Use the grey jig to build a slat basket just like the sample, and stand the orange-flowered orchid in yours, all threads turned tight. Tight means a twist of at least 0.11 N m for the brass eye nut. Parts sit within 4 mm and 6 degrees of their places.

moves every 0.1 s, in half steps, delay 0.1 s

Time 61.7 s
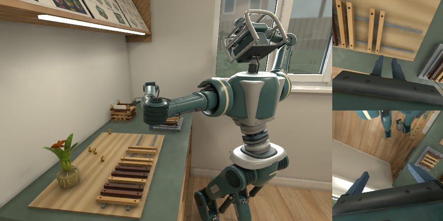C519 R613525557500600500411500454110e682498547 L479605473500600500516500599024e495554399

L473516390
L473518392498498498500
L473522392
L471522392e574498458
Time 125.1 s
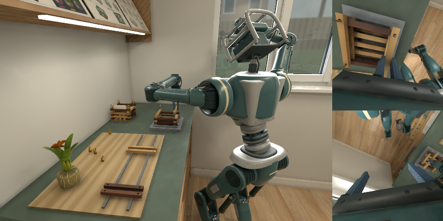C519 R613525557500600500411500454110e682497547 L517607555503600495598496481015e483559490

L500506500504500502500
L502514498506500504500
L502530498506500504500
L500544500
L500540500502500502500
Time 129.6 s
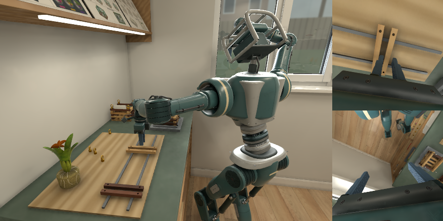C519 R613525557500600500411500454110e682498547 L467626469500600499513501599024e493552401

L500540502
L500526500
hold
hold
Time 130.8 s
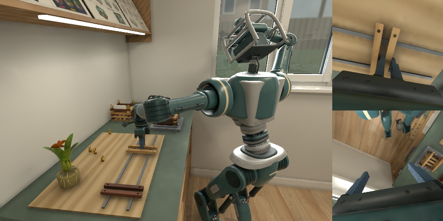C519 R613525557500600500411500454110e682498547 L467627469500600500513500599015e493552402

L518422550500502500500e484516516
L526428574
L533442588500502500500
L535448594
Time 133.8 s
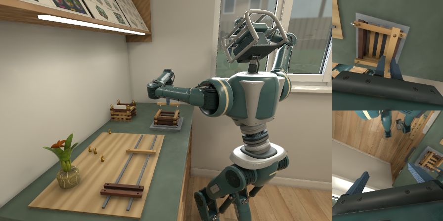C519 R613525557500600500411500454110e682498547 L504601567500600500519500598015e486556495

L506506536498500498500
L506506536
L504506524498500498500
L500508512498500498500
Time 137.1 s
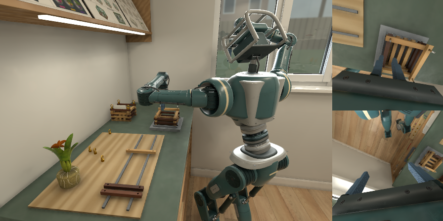C519 R613525557500600500411500454110e682498547 L492602538500600500517500598024e474558462

L463514390
L463520392
L463526394500498498500
L463532394
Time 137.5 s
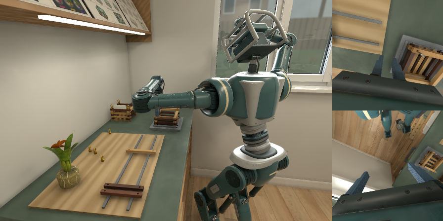C519 R613525557500600500411500454110e682498547 L484605515500600500516500599024e475558438

L465534394498498500500
L465534396
L465536396500498500500
L465536396e551486406
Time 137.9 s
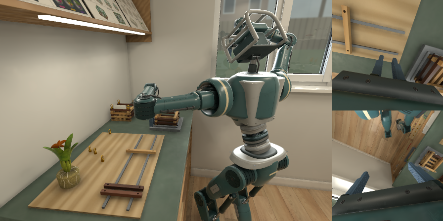C519 R613525557500600500411500454110e682498547 L477612493500600500515500599024e483555415

L465534396
L463534398500498500500
L465534400
L473528418
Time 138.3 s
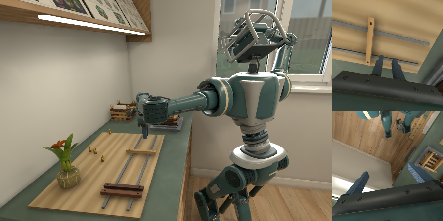C519 R613525557500600500411500454110e682497547 L470619471500600501514499599024e495552399

L482518442
L490510470
hold
hold
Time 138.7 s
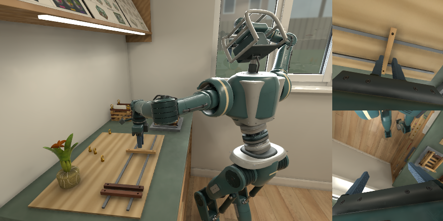C519 R613525557500600500411500454110e682497547 L466623460500600500514500599024e500550395

hold
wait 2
L500498502
hold
L500500502
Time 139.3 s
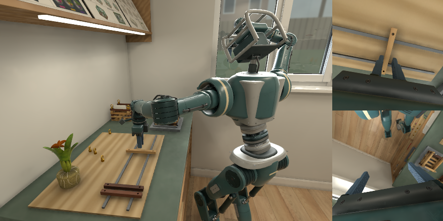C519 R613525557500600500411500454110e682497547 L466622461500600500514500599024e499550395

hold
hold
L500520498500498500500
L500538498
L500544498
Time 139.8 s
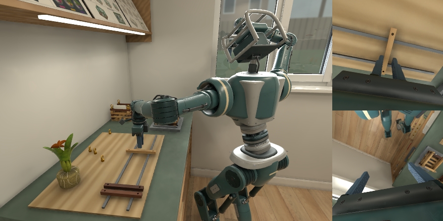C519 R613525557500600500411500454110e682497547 L466625461500600500513500599024e499550396

L498540500
L500524500
L500508500
hold
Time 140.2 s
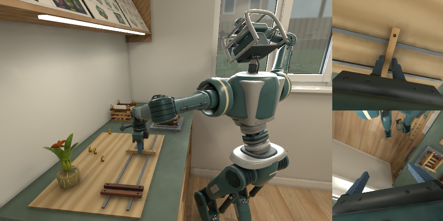C519 R613525557500600500411500454110e682497547 L466632461500600500513500599024e497550397

L500500500500500500476
hold
hold
hold
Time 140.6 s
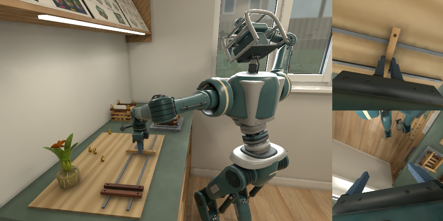C519 R613525557500600500411500454110e682497547 L466632461500600500513500599015e497550397

L500496500
L500478500e506506494
L502456504e508506494
L510436524e500506500
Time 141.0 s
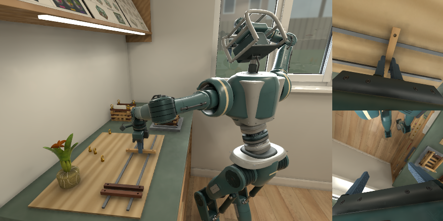C519 R613525557500600500411500454110e682497547 L466629461500600500513500599015e498551396

L522428550e484506516
L531434576498502500500e462510536
L539448590e448516554
L539454598500502500500
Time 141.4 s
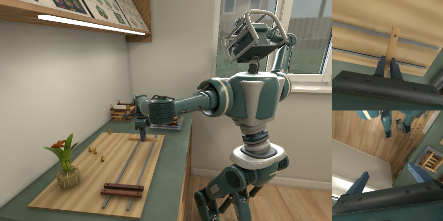C519 R613525557500600500411500454110e682497547 L471615472500600500513501599015e492553403

L541458598
L541458598500504500500
L541460598
L541464600
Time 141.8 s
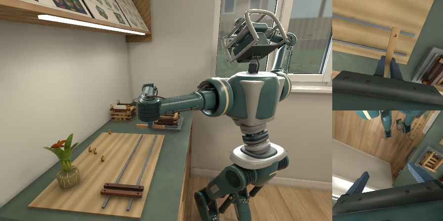C519 R613525557500600500411500454110e682497547 L480606493500600499515501599015e480556421

L541472600502502500500
L543480602502504500500
L543490604
L543496604500502500500e489500616
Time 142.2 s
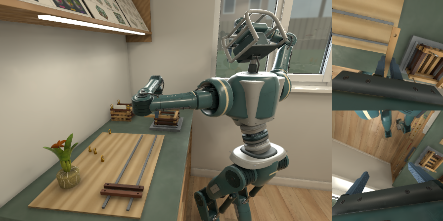C519 R613525557500600500411500454110e682497547 L488601514500600500517500599015e474558445

L543500600500502500500
L535500582502502500500
L524502558502502500500
L510502528
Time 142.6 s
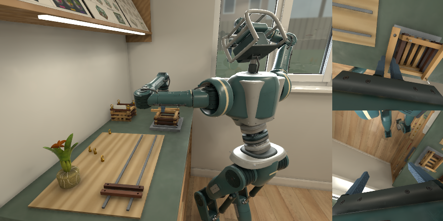C519 R613525557500600500411500454110e682497547 L496601533500600499518501598015e474558464

hold
L500500500
hold
L502500502
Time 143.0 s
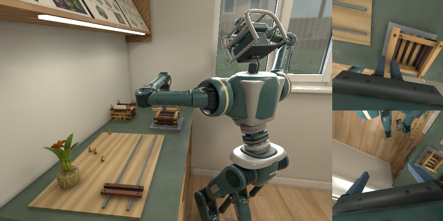C519 R613525557500600500411500454110e682497547 L497601535500600500519500598015e474558465

L504502516
L506502532498502498500
L506504532
L504506522496500498500
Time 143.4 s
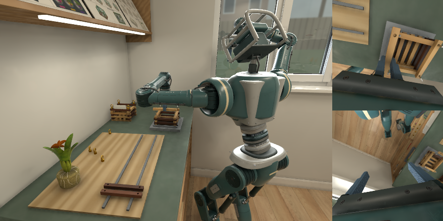C519 R613525557500600500411500454110e682497547 L498601540501600499520501598015e475558470

L502508510
L502510504496500498500
L500512502496500498500
L498514502496500496500
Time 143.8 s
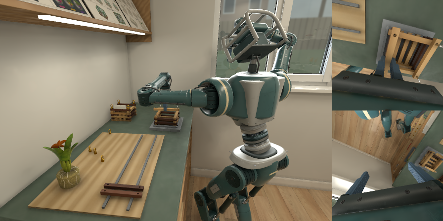C519 R613525557500600500411500454110e682497547 L499603542502600496519503598015e476559473

L498512500
L500512500
L500512500
L500512502
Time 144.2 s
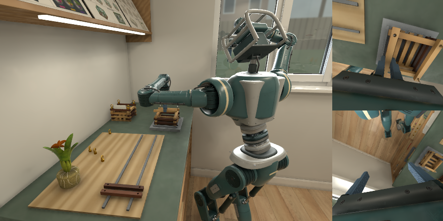C519 R613525557500600500411500454110e682497547 L498606542504600495519504598015e476560473

L500508502
hold
hold
hold
L500510500504500504500
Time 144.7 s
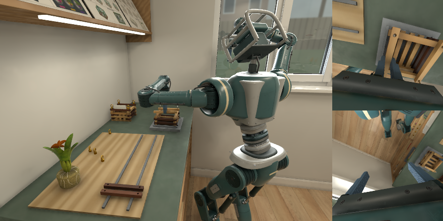C519 R613525557500600500411500454110e682497547 L498607542503600495519504598015e476561473

L502522500508500506500
L502530500508500504500
L500530500504500502510
L500520498502500502509
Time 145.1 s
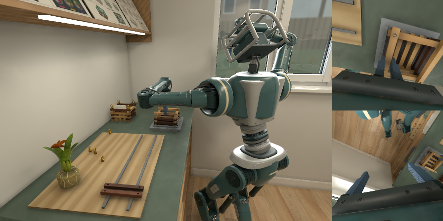C519 R613525557500600500411500454110e682497547 L499612542501600499519500598015e476563471

hold
L500500500
L500496500
L500480500
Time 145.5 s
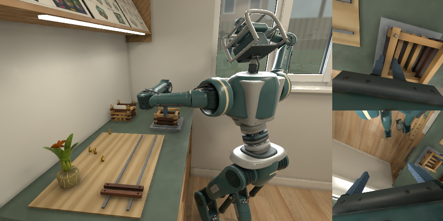C519 R613525557500600500411500454110e682497547 L499613542500600500519500598024e476563470

L498460496
L494444478
L488442452
L479462424
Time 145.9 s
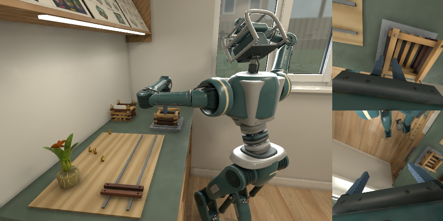C519 R613525557500600500411500454110e682497547 L498605539500600500519500598024e474559466

L473488404
L471502394498498498500
L471504392
L471504392
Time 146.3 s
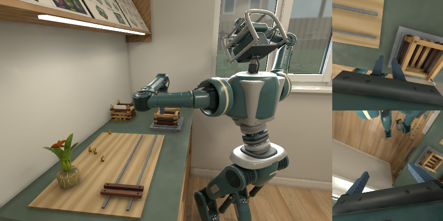C519 R613525557500600500411500454110e682497547 L492602519500600500518500598024e474558444

L471506394500498500500
L471508394
L471510394
L471510394
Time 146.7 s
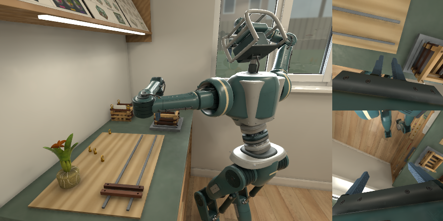C519 R613525557500600500411500454110e682497547 L486603496500600500517500598024e481555419

L471510392498498500500e563490396
L471510392
L471510394
L471510394
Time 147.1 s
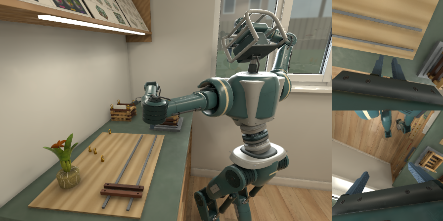C519 R613525557500600500411500454110e682497547 L480605474500600500517500599024e496553398

L471512394500498500500e582496433
L469512394
L471510394
L471510394498498498500
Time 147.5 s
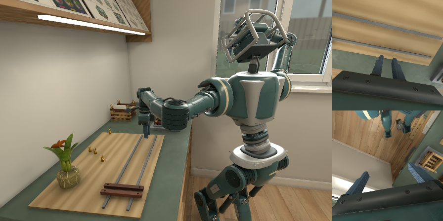C519 R613525557500600500411500454110e682497547 L474607452500600501516499599024e514551385

L471510394e560500472
L471512394e556506476
L471512394e552504480
L471516396e542500486
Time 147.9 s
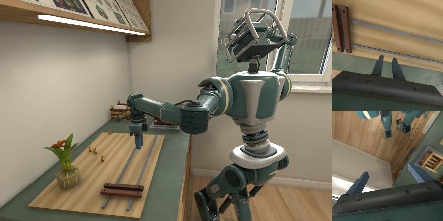C519 R613525557500600500411500454110e682497547 L468609429501600500515500599024e526552380

L471520396500498500500e532504490
L471526396e526506492
L471530398e518510494
L473534402e506512498
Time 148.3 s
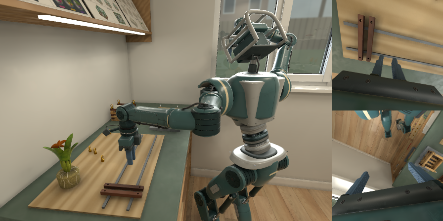C519 R613525557500600500411500454110e682498547 L462614407501600501514499599024e531553378

Re498500500 L473536408498498502500e500516500
L480534426
L486524450
L494514474
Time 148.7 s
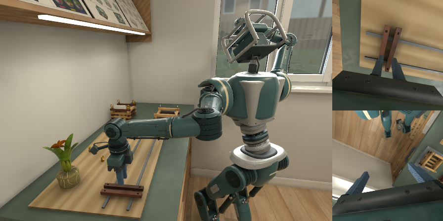C519 R613525557500600500411500454110e682498547 L457621390500600500513500599024e531556378

hold
hold
hold
L498520502
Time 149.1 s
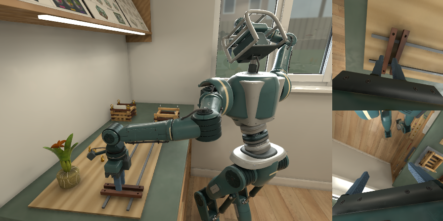C519 R613525557500600500411500454110e682498547 L457622387500600500513500599024e531556378

L498540502
L498548502
L498540502
L500524500e494518502
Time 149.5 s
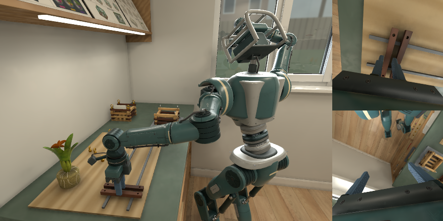C519 R613525557500600500411500454110e682498547 L457630388500600500513500599024e529559378

L500508500e502510500
hold
L500500500500500498476
L500500500
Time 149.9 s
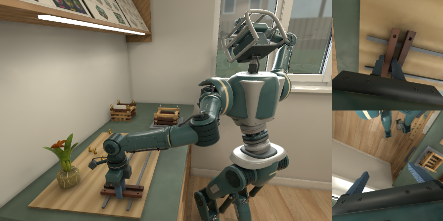C519 R613525557500600500411500454110e682498547 L457632388500600500513500599023e529560378

hold
hold
L502498500
L502480500
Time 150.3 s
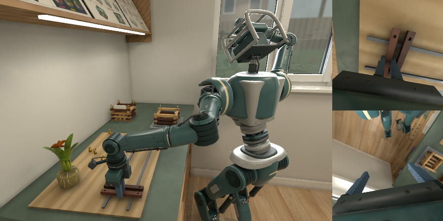C519 R613525557500600500411500454110e682498547 L457632388501600500513500599015e529560379

L500458506500502500500
L502442530500508502500
L508438558500516500500e502480500
L511452586500522500500e494484502
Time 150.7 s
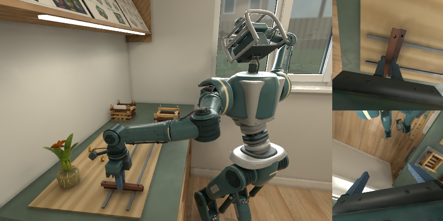C519 R613525557500600500411500454110e682498547 L457621394500600499519501598015e530555378

L513470602500528500500e486494504
L515480608502530500500
L515482610502530500500
L515482610500528498500
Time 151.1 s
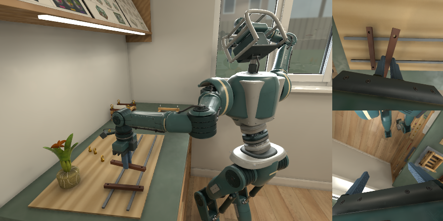C519 R613525557500600500411500454110e682497547 L460616416500600500539500592015e526554380

L513482608500528500500e450500520
L513482608502530500500e446504524
L513480610502530500500e442502528
L515482610500530500500e434502536
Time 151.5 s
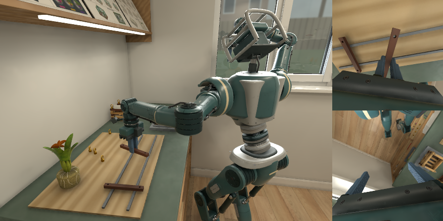C519 R613525557500600500411500454110e682497547 L463612439500600500557500582015e515553384

L515482610500528500500e430504544
L515480608500528500500e428504550
L515482608500530500500e428504556
L513480610502530500500e428504564
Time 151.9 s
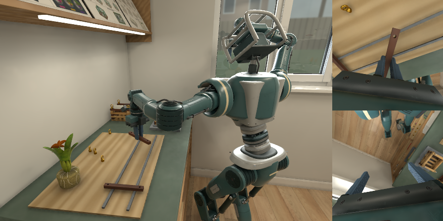C519 R613525557500600500411500454110e682498547 L466608462500600499573501568015e499554395

L515482610502530500500e429508574
L513482608500528500500
L513482608500528500500
L515482608500530500500
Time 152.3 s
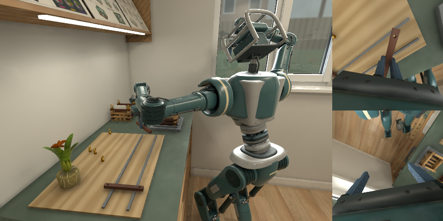C519 R613525557500600500411500454110e682497547 L469604485500600499586500551015e485555412

L515482608500530500500
L515484608500530500500
L515486610502530500500
L515490610502530500500
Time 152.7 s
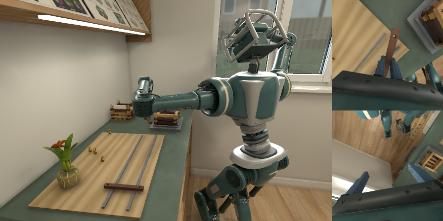C519 R613525557500600500411500454110e682497547 L472601508501600499595500531015e476556434

L513492612502528500500
L513496610500528502500
L515498610500530502500
L515500610502530500500e507494608
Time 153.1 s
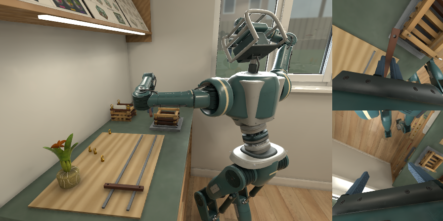C519 R613525557500600500411500454110e682497547 L475600531500600499600500510015e473557458

L515502612502530500500e515494606
L513502610502530502500e525494606
L513502604500528502500e533496600
L511500584502522500500e531492582
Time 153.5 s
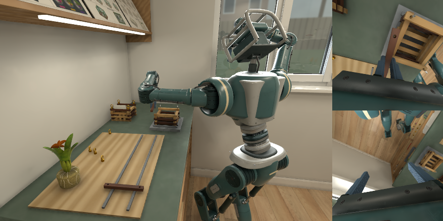C519 R613525557500600500411500454110e682497547 L478601554500600499599500488015e478556480

L506500558502516500500
L502500530
hold
hold
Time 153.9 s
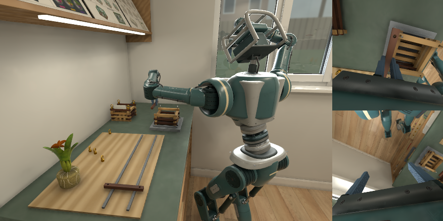C519 R613525557500600500411500454110e682498547 L479601562500600500598500481015e482555488

hold
hold
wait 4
L514502496498502500500
L530506494
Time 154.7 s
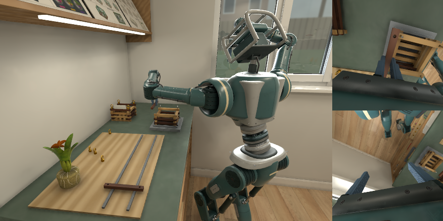C519 R613525557500600500411500454110e682498547 L479601562500600500598500481015e481555487

L532508494498500498500
L522508496496500498500
L510508498496500496500
L504512500496500496500
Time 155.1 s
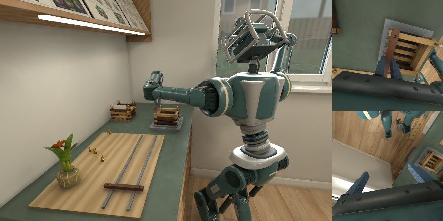C519 R613525557500600500411500454110e682498547 L485602561501600498598498480015e482556488

L500512500
L500514500496500498500
L498512502
L498512502
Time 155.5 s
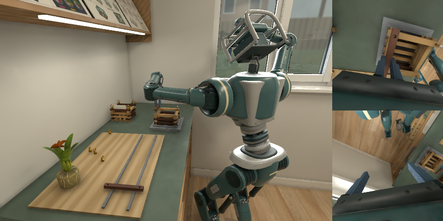C519 R613525557500600500411500454110e682498547 L485605561504600495598496481015e482557489

L498512502
L498514500
hold
hold
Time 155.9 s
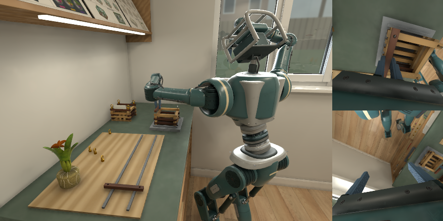C519 R613525557500600500411500454110e682498547 L485607561504600495598495481015e482558489

hold
L498504500504500502500
L500510500506500504500
L500514498506500506500
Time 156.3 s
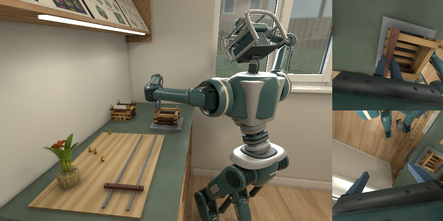C519 R613525557500600500411500454110e682498547 L485608561502600497598497481015e482558488

L500512498506500504510
L500506498504500502509
L500502500
hold
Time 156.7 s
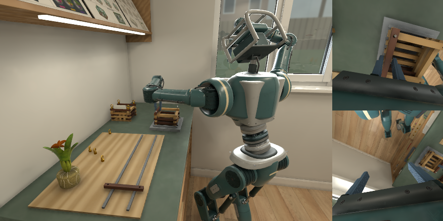C519 R613525557500600500411500454110e682498547 L485610561500600500598500481024e481559486

L500498500
L500480500
L500460494500498500500
L494456462500490500500
L488468426500480500500
